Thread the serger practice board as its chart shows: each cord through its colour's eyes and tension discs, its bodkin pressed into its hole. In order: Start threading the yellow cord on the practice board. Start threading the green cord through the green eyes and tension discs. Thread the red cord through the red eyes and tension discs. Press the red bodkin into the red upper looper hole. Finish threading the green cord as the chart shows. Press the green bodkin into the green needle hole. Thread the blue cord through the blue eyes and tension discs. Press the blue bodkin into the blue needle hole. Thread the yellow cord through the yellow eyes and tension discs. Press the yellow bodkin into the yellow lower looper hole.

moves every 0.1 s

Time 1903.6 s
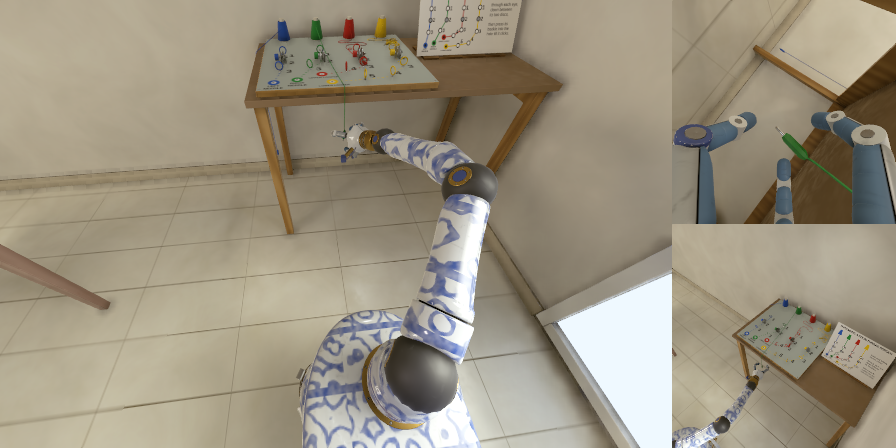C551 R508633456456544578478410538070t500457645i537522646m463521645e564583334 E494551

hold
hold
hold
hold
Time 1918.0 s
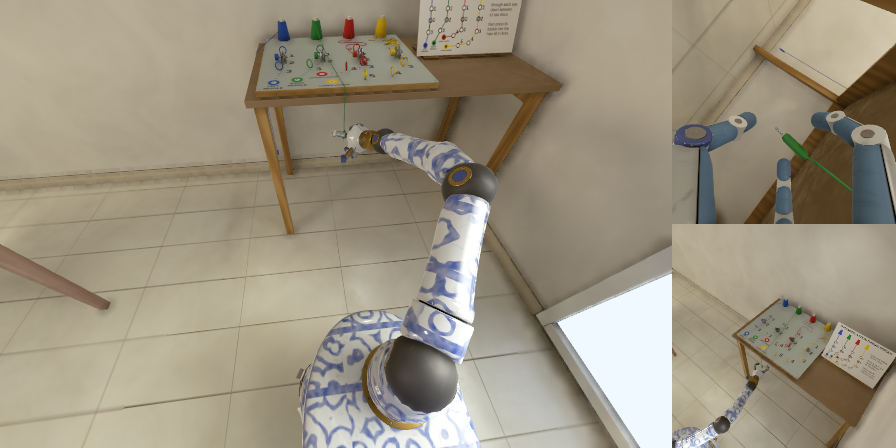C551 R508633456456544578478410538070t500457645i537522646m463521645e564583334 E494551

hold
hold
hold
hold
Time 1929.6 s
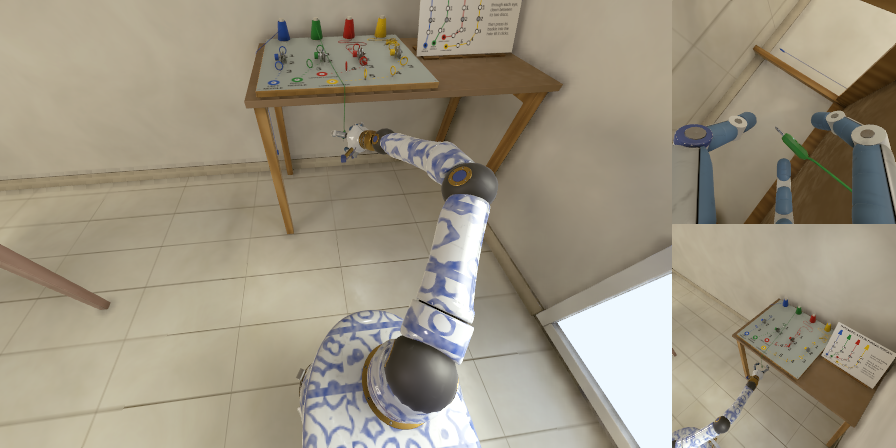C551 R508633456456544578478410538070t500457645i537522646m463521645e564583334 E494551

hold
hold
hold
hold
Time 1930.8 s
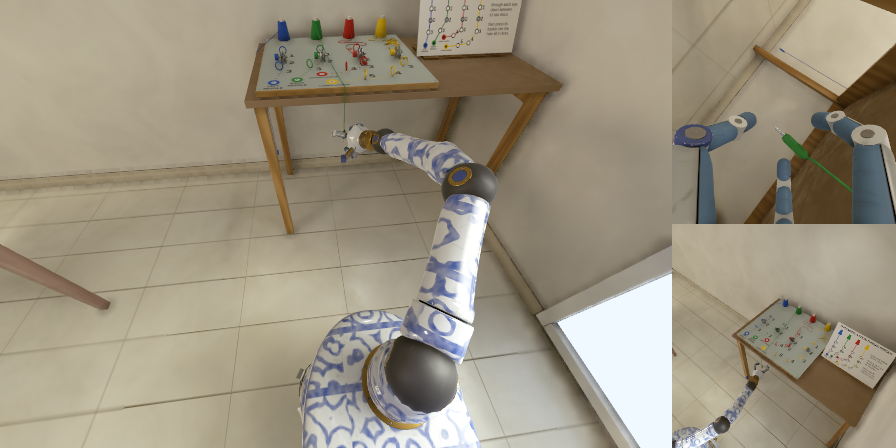C551 R508633456456544578478410538070t500457645i537522646m463521645e564583334 E494551

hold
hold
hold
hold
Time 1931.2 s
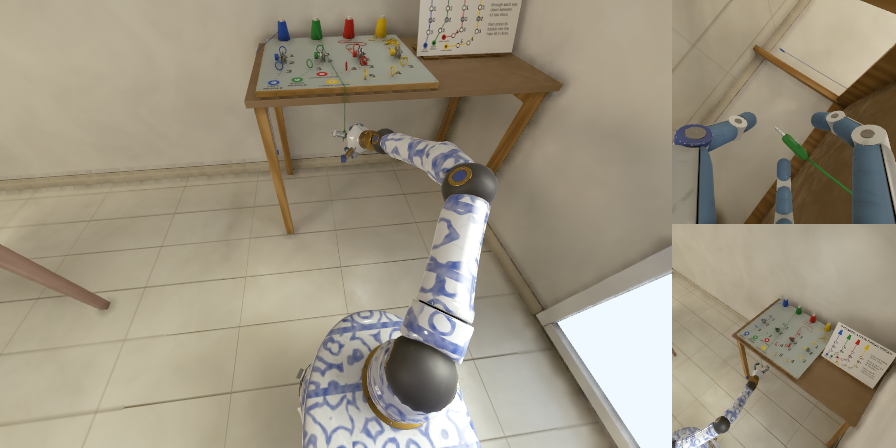C551 R508633456456544578478410538070t500457645i537522646m463521645e564583334 E494551

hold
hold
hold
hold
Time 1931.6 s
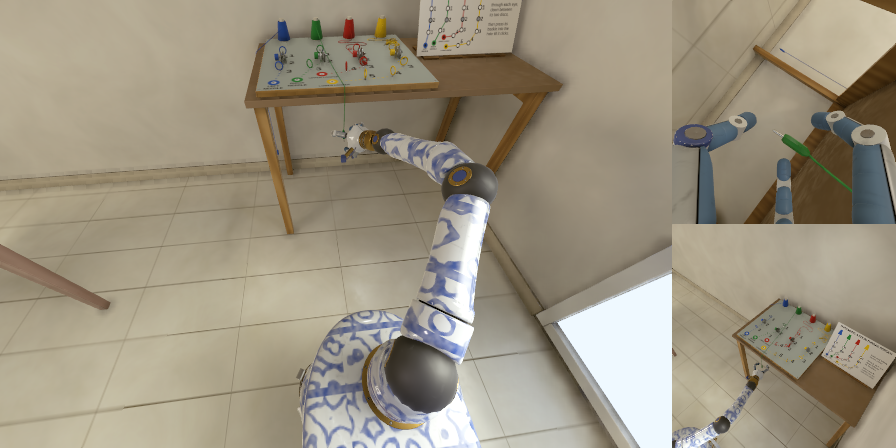C551 R508633456456544578478410538070t500457645i537522646m463521645e564583334 E494551

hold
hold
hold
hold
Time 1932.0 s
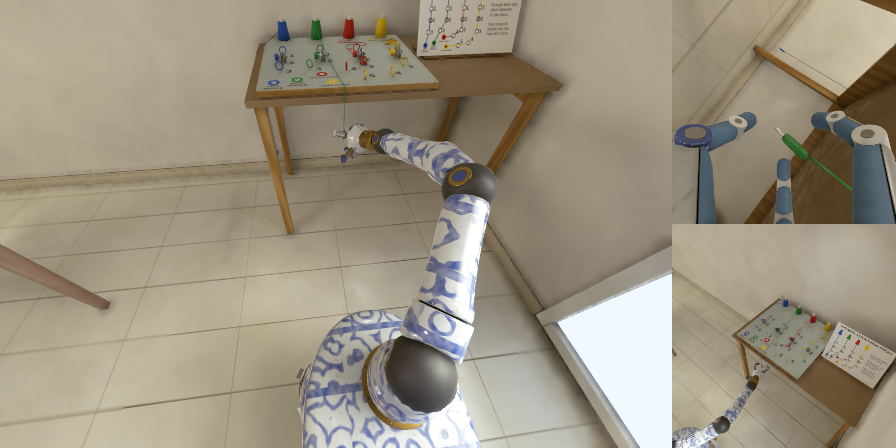C551 R508633456456544578478410538070t500457645i537522646m463521645e564583334 E494551

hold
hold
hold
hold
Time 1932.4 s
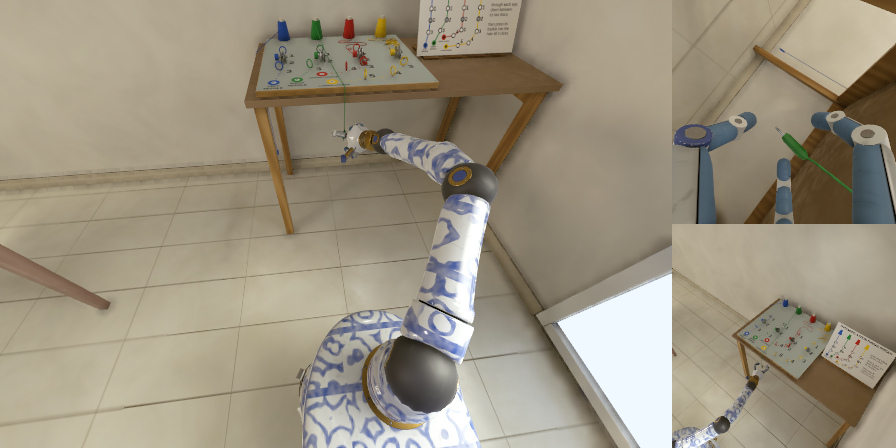C551 R508633456456544578478410538070t500457645i537522646m463521645e564583334 E494551

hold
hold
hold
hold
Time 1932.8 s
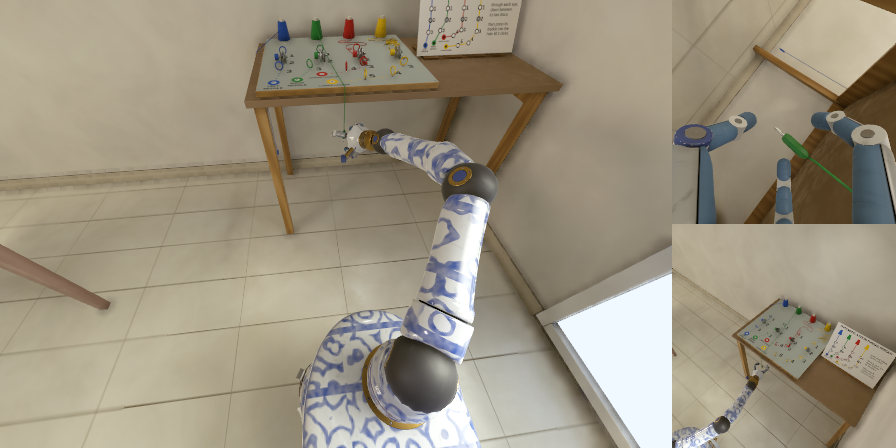C551 R508633456456544578478410538070t500457645i537522646m463521645e564583334 E494551

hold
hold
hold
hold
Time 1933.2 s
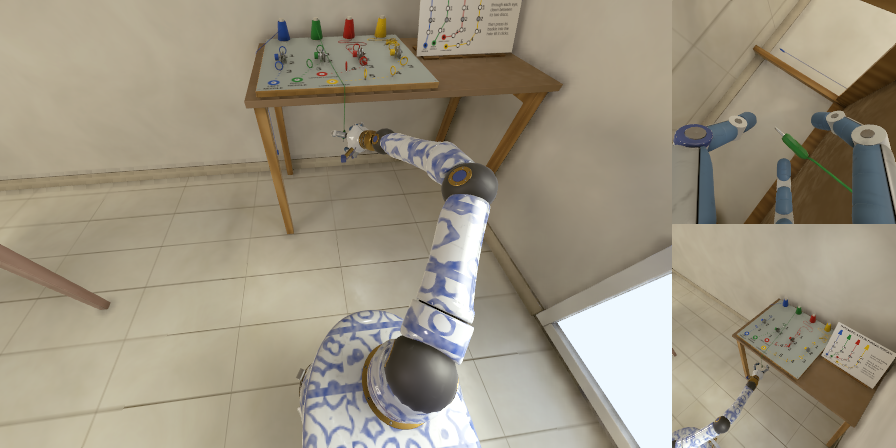C551 R508633456456544578478410538070t500457645i537522646m463521645e564583334 E494551

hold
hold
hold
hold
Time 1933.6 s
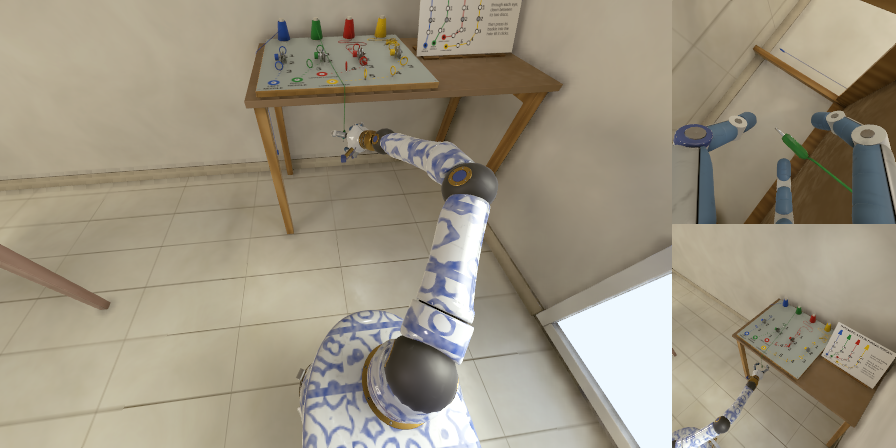C551 R508633456456544578478410538070t500457645i537522646m463521645e564583334 E494551

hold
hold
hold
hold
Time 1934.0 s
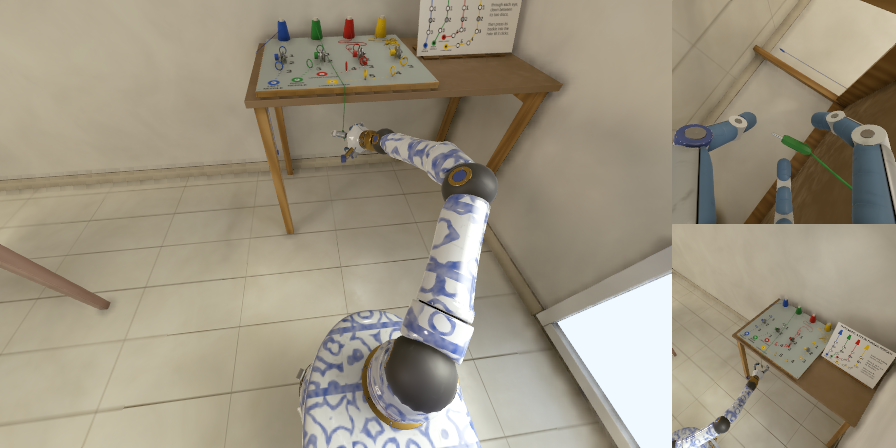C551 R508633456456544578478410538070t500457645i537522646m463521645e564583334 E494551

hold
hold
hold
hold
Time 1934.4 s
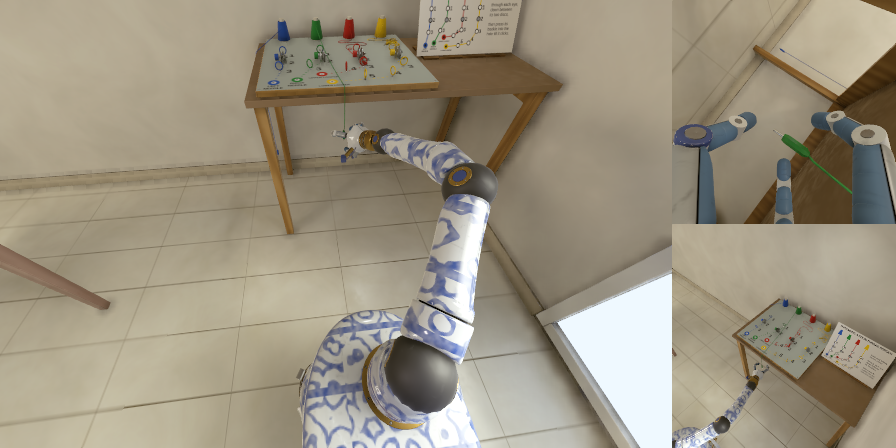C551 R508633456456544578478410538070t500457645i537522646m463521645e564583334 E494551

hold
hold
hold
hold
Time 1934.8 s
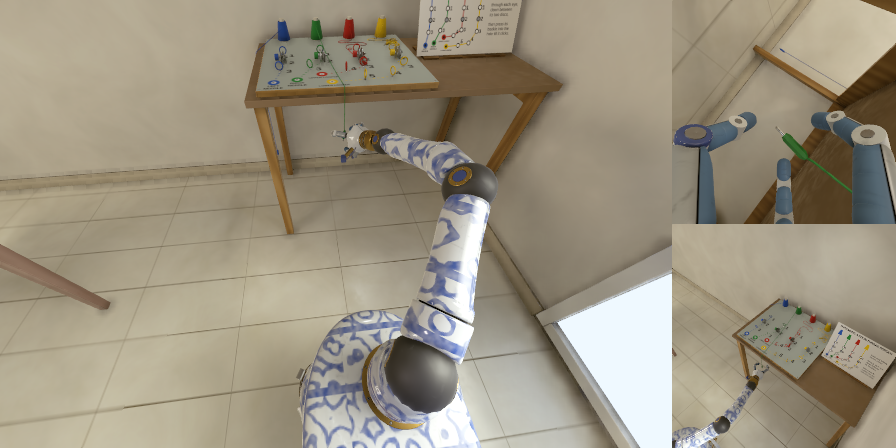C551 R508633456456544578478410538070t500457645i537522646m463521645e564583334 E494551

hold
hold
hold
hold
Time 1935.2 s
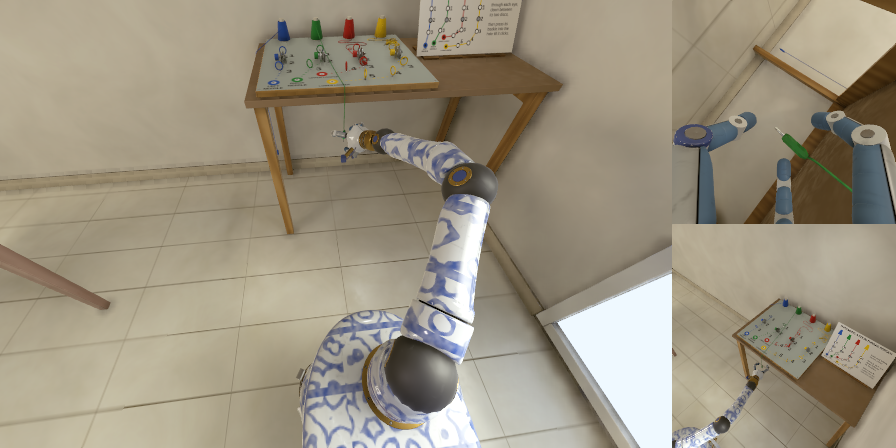C551 R508633456456544578478410538070t500457645i537522646m463521645e564583334 E494551

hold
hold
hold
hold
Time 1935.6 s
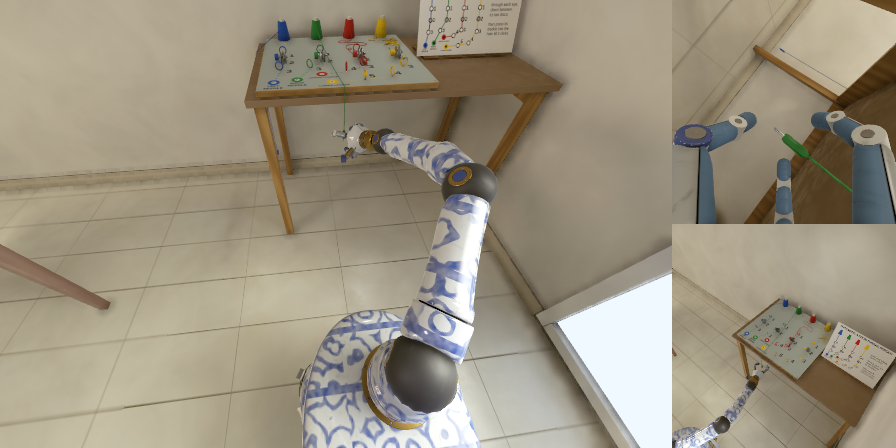C551 R508633456456544578478410538070t500457645i537522646m463521645e564583334 E494551

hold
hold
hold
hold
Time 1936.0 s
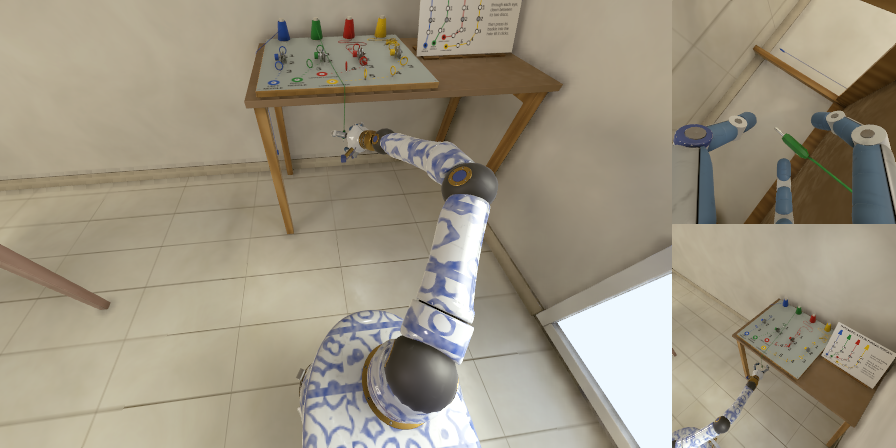C551 R508633456456544578478410538070t500457645i537522646m463521645e564583334 E494551

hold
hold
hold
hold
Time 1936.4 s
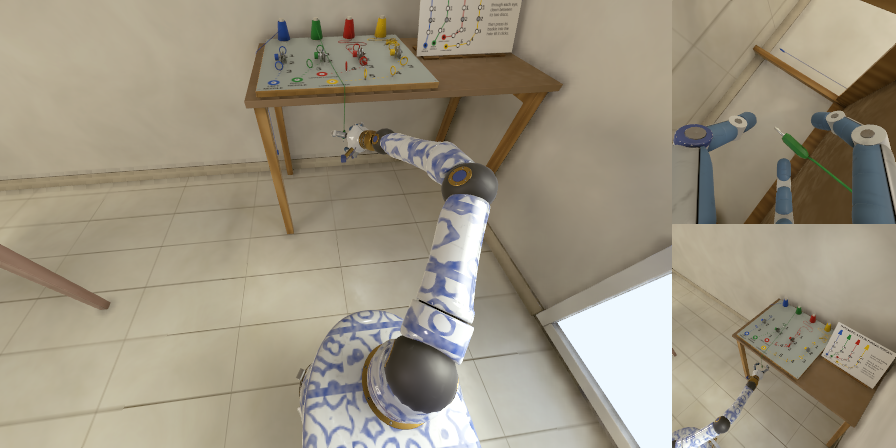C551 R508633456456544578478410538070t500457645i537522646m463521645e564583334 E494551

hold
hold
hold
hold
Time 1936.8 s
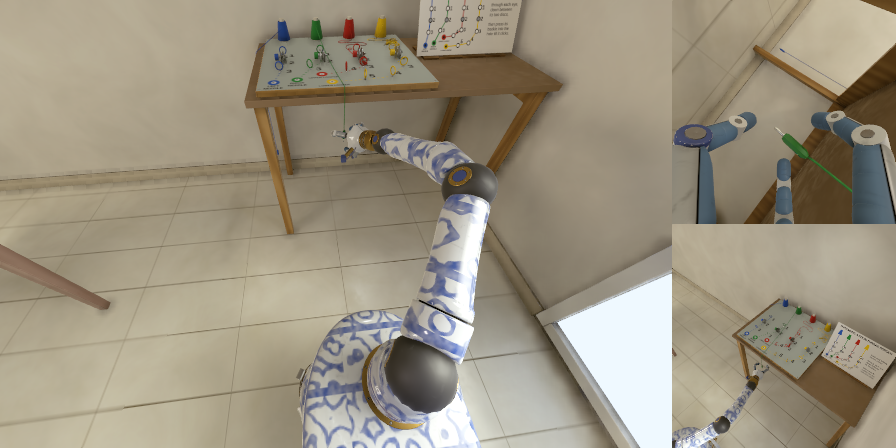C551 R508633456456544578478410538070t500457645i537522646m463521645e564583334 E494551

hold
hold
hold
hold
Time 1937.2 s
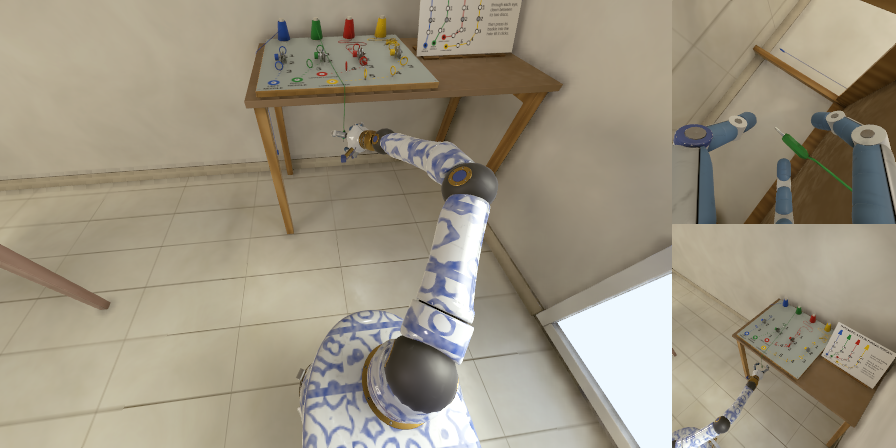C551 R508633456456544578478410538070t500457645i537522646m463521645e564583334 E494551

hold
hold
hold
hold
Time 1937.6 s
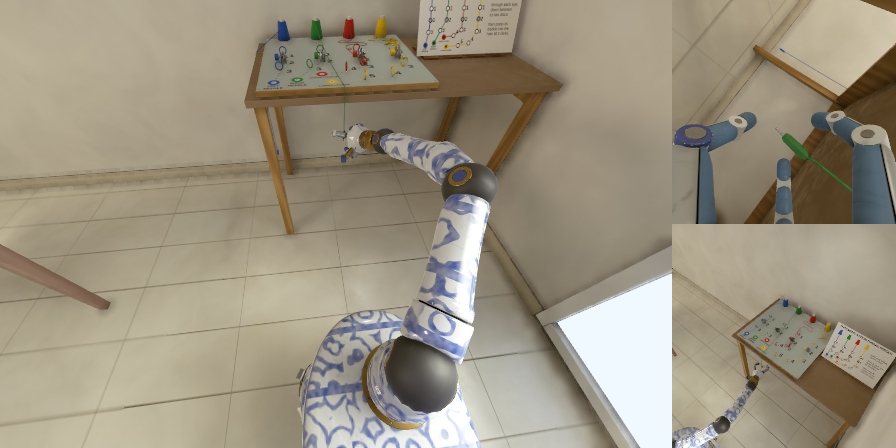C551 R508633456456544578478410538070t500457645i537522646m463521645e564583334 E494551

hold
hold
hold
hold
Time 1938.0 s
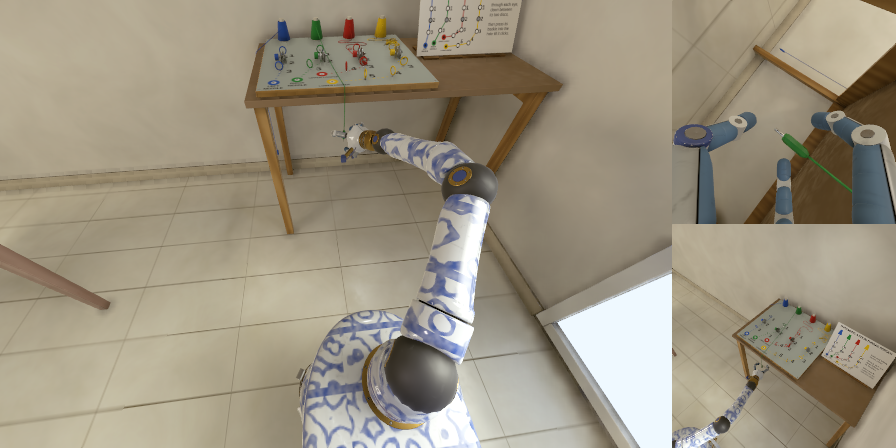C551 R508633456456544578478410538070t500457645i537522646m463521645e564583334 E494551

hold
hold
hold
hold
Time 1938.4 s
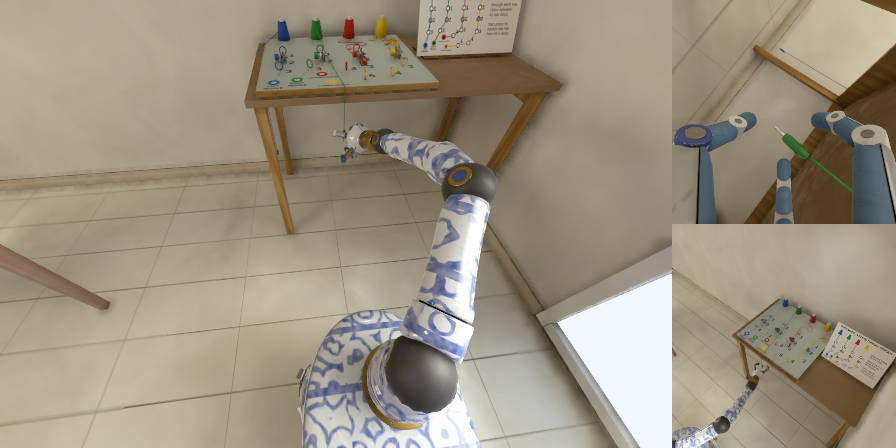C551 R508633456456544578478410538070t500457645i537522646m463521645e564583334 E494551

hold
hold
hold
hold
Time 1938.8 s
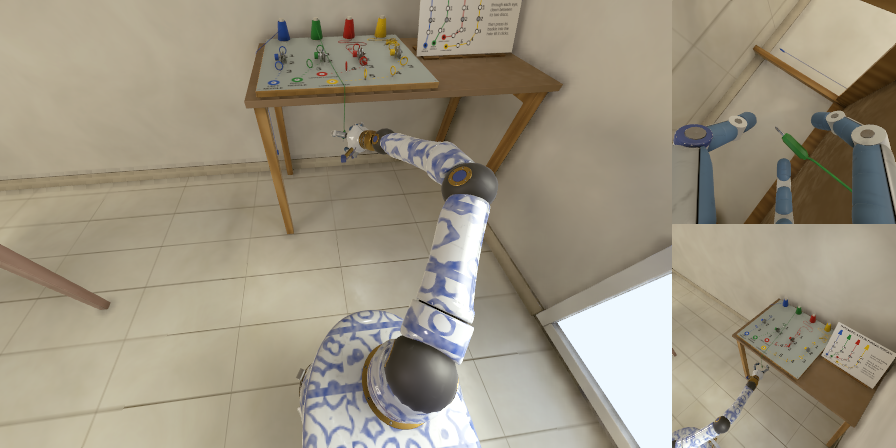C551 R508633456456544578478410538070t500457645i537522646m463521645e564583334 E494551

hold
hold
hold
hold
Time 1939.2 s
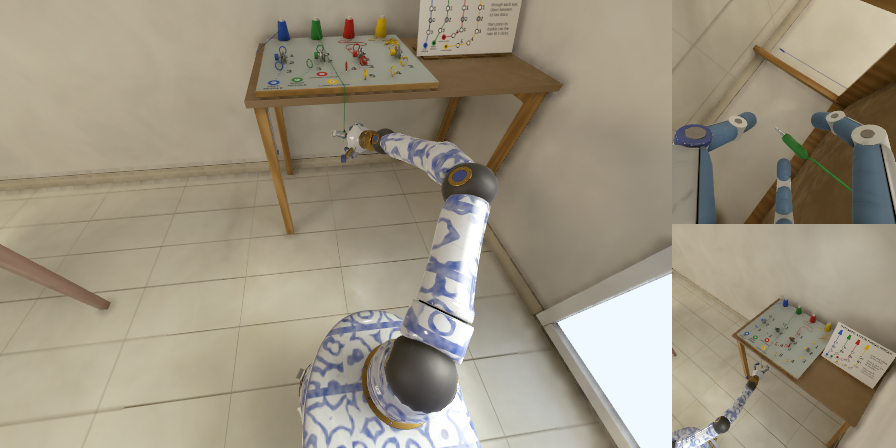C551 R508633456456544578478410538070t500457645i537522646m463521645e564583334 E494551

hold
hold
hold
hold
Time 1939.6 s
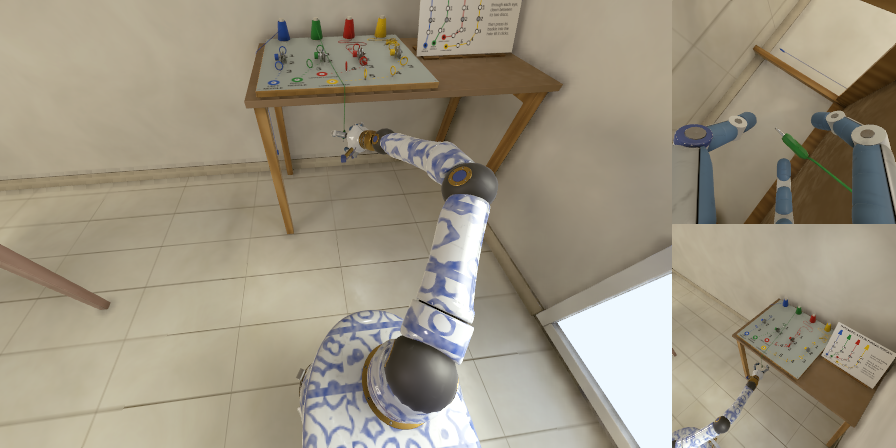C551 R508633456456544578478410538070t500457645i537522646m463521645e564583334 E494551

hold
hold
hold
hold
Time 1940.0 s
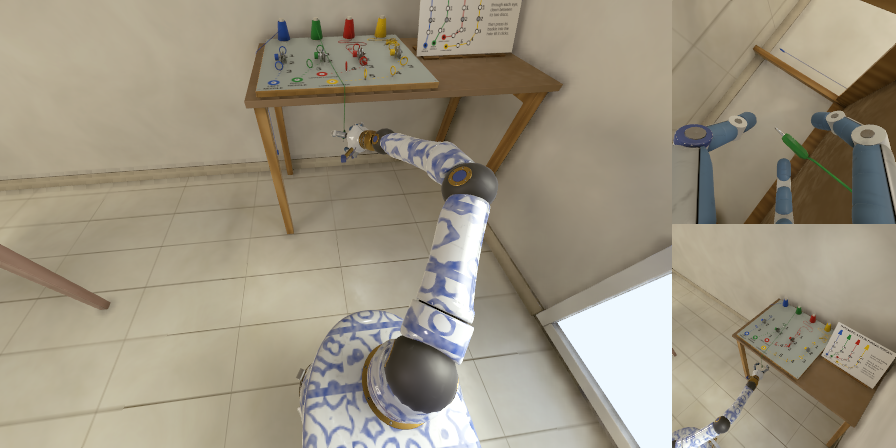C551 R508633456456544578478410538070t500457645i537522646m463521645e564583334 E494551

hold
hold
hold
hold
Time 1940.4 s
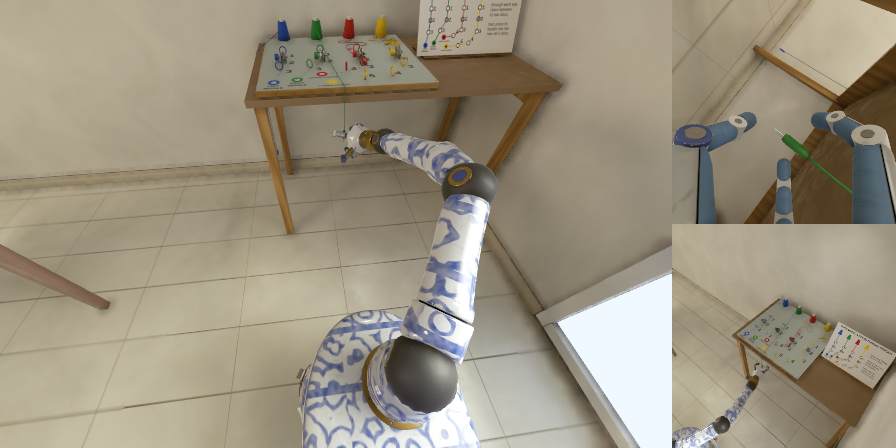C551 R508633456456544578478410538070t500457645i537522646m463521645e564583334 E494551

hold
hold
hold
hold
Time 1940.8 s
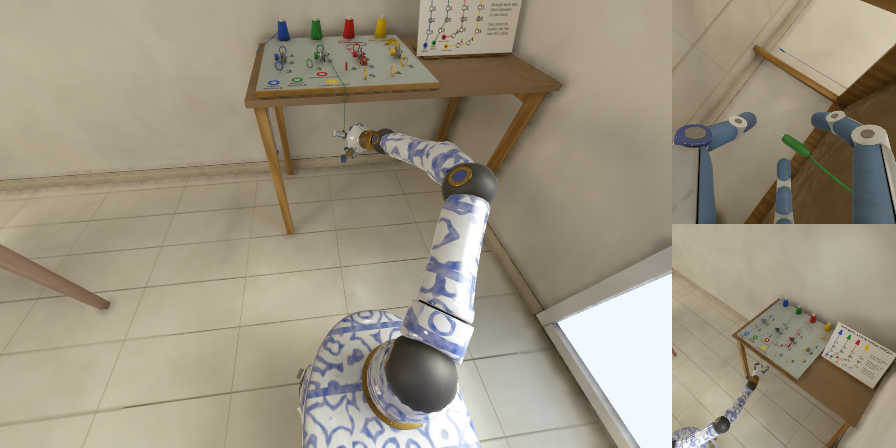C551 R508633456456544578478410538070t500457645i537522646m463521645e564583334 E494551

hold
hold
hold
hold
